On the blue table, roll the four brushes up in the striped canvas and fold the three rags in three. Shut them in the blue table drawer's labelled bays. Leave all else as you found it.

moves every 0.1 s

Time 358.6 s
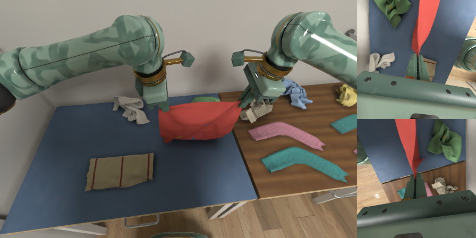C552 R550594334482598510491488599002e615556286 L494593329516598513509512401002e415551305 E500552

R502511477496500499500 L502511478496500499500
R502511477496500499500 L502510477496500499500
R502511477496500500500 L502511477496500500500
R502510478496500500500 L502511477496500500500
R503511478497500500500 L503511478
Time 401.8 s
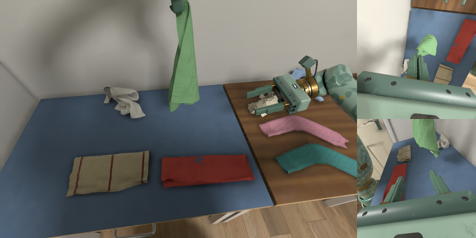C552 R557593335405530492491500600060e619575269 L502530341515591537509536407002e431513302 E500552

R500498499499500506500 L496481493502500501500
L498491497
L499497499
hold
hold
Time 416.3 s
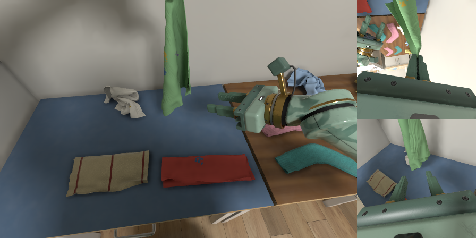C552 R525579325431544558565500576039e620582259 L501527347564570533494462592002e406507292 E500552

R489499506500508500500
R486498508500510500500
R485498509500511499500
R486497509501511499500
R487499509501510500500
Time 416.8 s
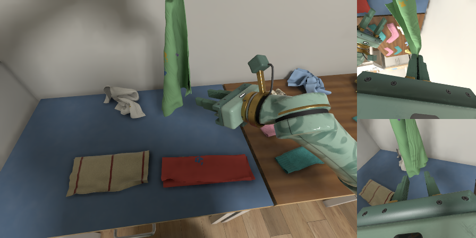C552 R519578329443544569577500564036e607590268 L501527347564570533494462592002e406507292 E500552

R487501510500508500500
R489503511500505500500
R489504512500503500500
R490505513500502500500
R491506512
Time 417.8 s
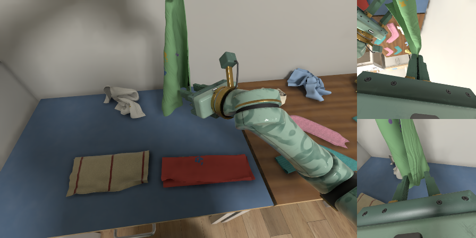C552 R510582339451544575584500555036e593596274 L501527347564570533494462592002e406507292 E500552

R500500499
R500500499501500500496
hold
hold
R500499500500500500496
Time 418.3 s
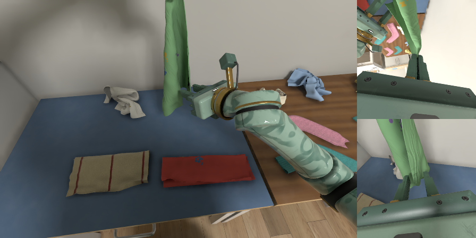C552 R510582339451544575584499555028e593596273 L501527347564570533494462592002e406507292 E500552

hold
R500499500500500500496
R500500499
R500500499500500500496
hold
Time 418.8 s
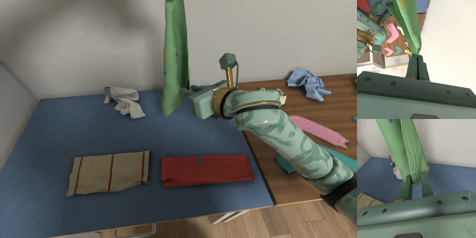C552 R510582339451544575584499555020e593596274 L501527347564570533494462592002e406507292 E500552

R500499499500500500496
hold
R500499500500500500496
hold
R500500499500500500497
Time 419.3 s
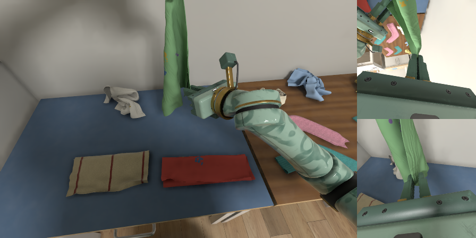C552 R510582339451544575584499555007e593596274 L501527347564570533494462592002e406507292 E500552

R500500499
R500500499500500500497
R500499500
hold
hold
R500500499500500500497
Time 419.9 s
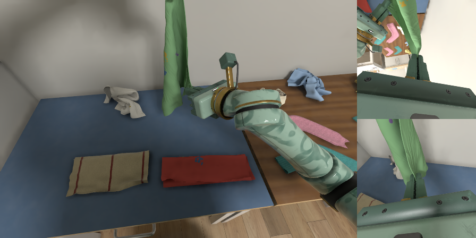C552 R510582339451544575584500555002e593596274 L501527347564570533494462592002e406507292 E500552

hold
hold
R500499500500500500506
hold
R501499500500499499500 L500500499502502501500
R503499501499497498500 L499501500504505503500
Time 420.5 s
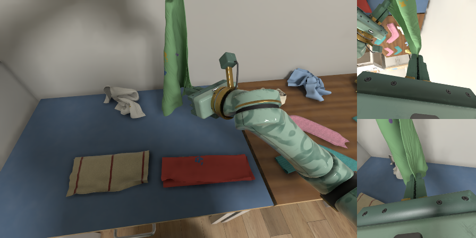C552 R510582339451544575583499555002e593595274 L501527347564570533495461592002e406507292 E500552

R506498502498495498500 L499501500506508505500
R507498504498494497500 L499501500507510507500
R508498504498494497500 L499501500508511507500
R508497504498494497500 L498502500509512507500
R508497503498494497500 L498503500509512507500
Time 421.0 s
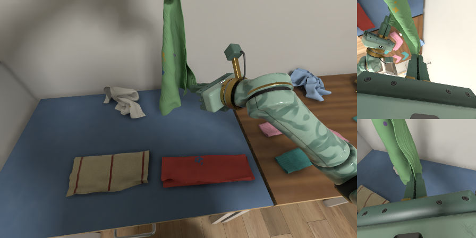C552 R514581341446549568577497563002e599589276 L500528348562573531517450585002e407509293 E500552

R507498503498494497500 L498502500509511508500
R507498503498494496500 L499501499509511508500
R508497504498494496500 L499501499509511507500
R507497503497494497500 L498502500508511507500
R507497503498494497500 L498502501508512508500
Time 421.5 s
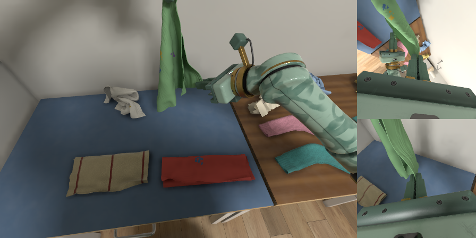C552 R518580343442556559570496572002e604582279 L499529348558576530541441570002e409510294 E500552

R507497503498493497500 L498503501509512508500
R508497503498493497500 L498503500509511507500
R507497503498494497500 L498502500509511507500
R507497503498494496500 L498502500508511507500
R508496503499495496500 L499503500507512508500
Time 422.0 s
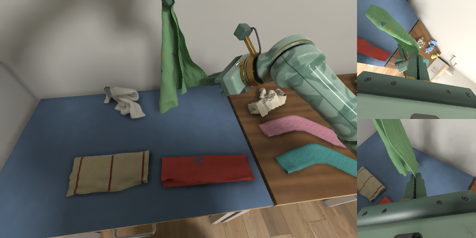C552 R522579345439561550560495580002e607577281 L498531349554579531562439549002e410511296 E500552

R508496503499495495500 L499504500507512508500
R508496503499495495500 L498503500507512508500
R508496503500495494500 L497503500507512507500
R508496504500495494500 L498503500507512508500
R508495504499495495500 L498504500507512508500
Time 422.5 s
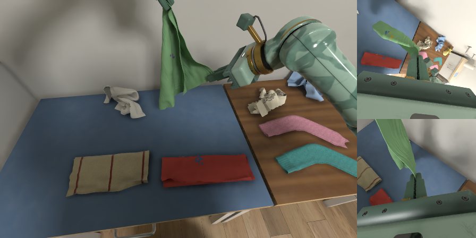C552 R526577347441568544552490585002e609571283 L498533349549582530579444525002e412512297 E500552

R509495503499495495500 L498504500507512508500
R509495503500495494500 L498504500507513508500
R509494503500495494500 L498504500506513508500
R509495503499495495500 L498504501506512508500
R508495503499495495500 L498504501507512508500
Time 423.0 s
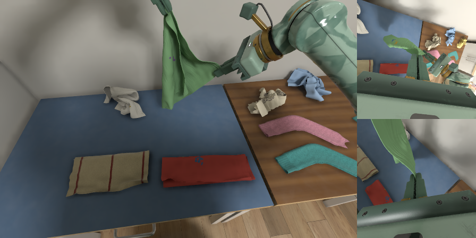C552 R531574349444574537543487590002e609565286 L496535349543586529590456499002e414513298 E500552

R507495503500495495500 L498504501507512508500
R507494503500495494500 L498504500507512508500
R507494503500496494500 L498504500507512507500
R507494503500495495500 L498504501507512507500
R506494503499495495500 L497504501507512508500
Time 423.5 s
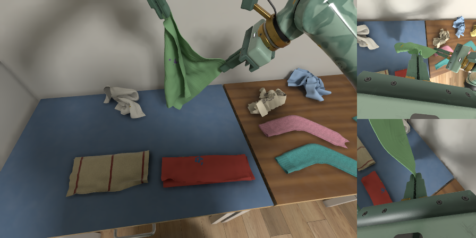C552 R534572351448579533534484593002e608560289 L495538350538587531592469475002e415515299 E500552

R506493502499495495500 L498504501507512508500
R506493502500495494500 L498504501506512508500
R506493503501496494500 L498505501506513508500
R506492503501496494500 L498505501505513508500
R506492503501496494500 L498505500504514507500
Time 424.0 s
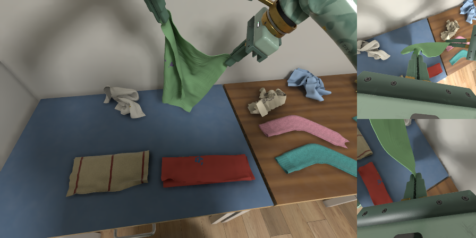C552 R538568353454585527523481596002e606554292 L494541351532589533585488449002e416517300 E500552

R505492503502497494500 L498505500503514507500
R505493503502497494500 L498505500503513507500
R505492503502497494500 L498505501504513508500
R504491503502497494500 L498505501504514508500
R504491502501496494500 L498506501503514508500
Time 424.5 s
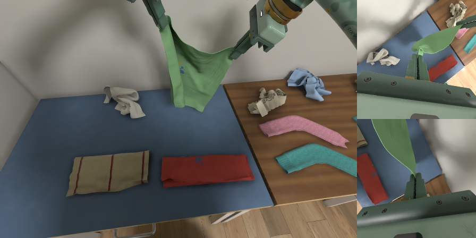C552 R541564355462588528515476596002e604549294 L493544352527591531570503429002e418519302 E500552

R504491502501496494500 L498506501503514507500
R504491503502497494500 L498505501504513507500
R503491502502497494500 L498505501504513507500
R503490502502496494500 L498506501504514508500
R504490503502496494500 L497506501503514508500
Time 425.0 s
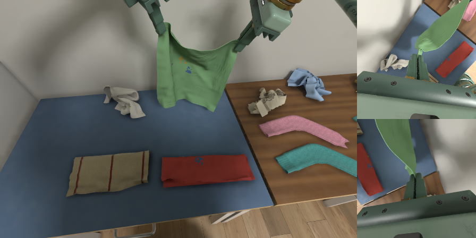C552 R543560357470592527505473596002e602543296 L492547353522593530548516414002e420521303 E500552

R504490503502497494500 L497505501503513508500
R503491502502497494500 L498505501504513507500
R503491502502497493500 L498506501504514507500
R503490503502497493500 L498506501504514508500
R503491503501497494500 L498505501503513507500
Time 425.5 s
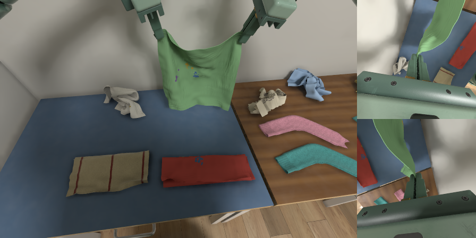C552 R545555358480594529496470595002e599538298 L491550354517594531522527406002e421524304 E500552

R503492502501497496500 L498504501503511506500
R502494501501498497500 L499503501502508504500
R501496500501499498500 L500501500501504502500
hold
hold
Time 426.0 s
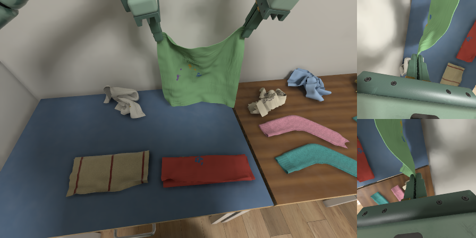C552 R546553359484594529492469595002e598535298 L490552354515594532509531405002e422525304 E500552

hold
hold
hold
hold
hold
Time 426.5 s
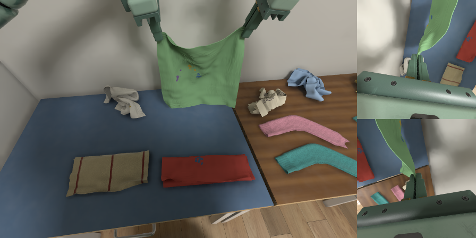C552 R546553359484594529492469595002e598535298 L490552354515594532509531405002e422525304 E500552

hold
hold
hold
hold
hold
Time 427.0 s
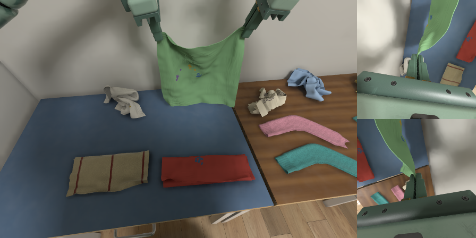C552 R546553359484594529492469595002e598535298 L490552354515594532509531405002e422525304 E500552

hold
hold
hold
hold
hold
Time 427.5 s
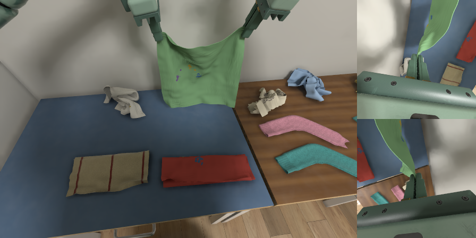C552 R546553359484594529492469595002e598535298 L490552354515594532509531405002e422525304 E500552

hold
hold
hold
hold
hold
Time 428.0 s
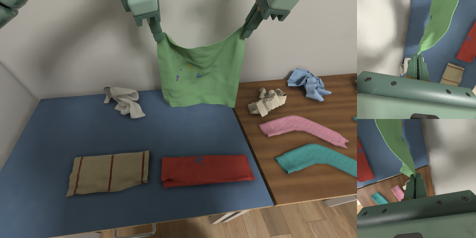C552 R546553359484594529492469595002e598535298 L490552354515594532509531405002e422525304 E500552

hold
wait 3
R500501502 L499501502500500501500
R501502505 L497502505
R501503509501499500500 L496503509501500501500
R502503512 L495503512502500501500
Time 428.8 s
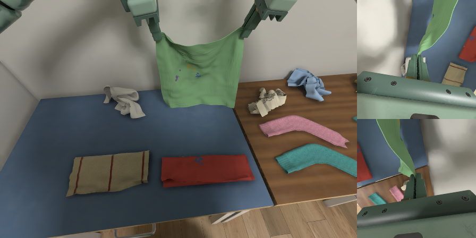C552 R546554362483594530491469595002e597536299 L489553357513594532508531405002e422526304 E500552

R502503514502500500500 L495503513
R501503514 L495503512501500501500
R501504513 L495504512501499502500
R502503513501500501500 L496504512502499502500
R502502510502500501500 L497503510
